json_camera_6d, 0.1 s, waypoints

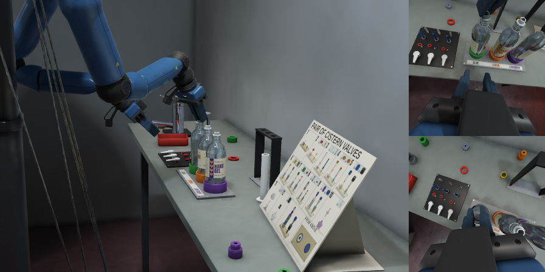R -12 -67 1864, 34 77 54, 70 17 -69, 15. L -172 -19 1837, 68 67 29, 19 22 -96, 32. Base. Camera 1383, 2 -97 -23
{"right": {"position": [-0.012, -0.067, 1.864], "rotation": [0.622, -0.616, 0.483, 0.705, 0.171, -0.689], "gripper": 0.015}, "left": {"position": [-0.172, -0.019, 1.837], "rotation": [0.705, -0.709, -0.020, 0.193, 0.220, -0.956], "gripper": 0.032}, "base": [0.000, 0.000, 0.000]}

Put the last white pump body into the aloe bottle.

{"right": {"position": [-0.012, -0.066, 1.865], "rotation": [0.627, -0.613, 0.480, 0.700, 0.173, -0.693], "gripper": 0.032}, "left": {"position": [-0.172, -0.019, 1.837], "rotation": [0.705, -0.708, -0.020, 0.193, 0.220, -0.956], "gripper": 0.032}, "base": [0.000, 0.001, 0.000]}
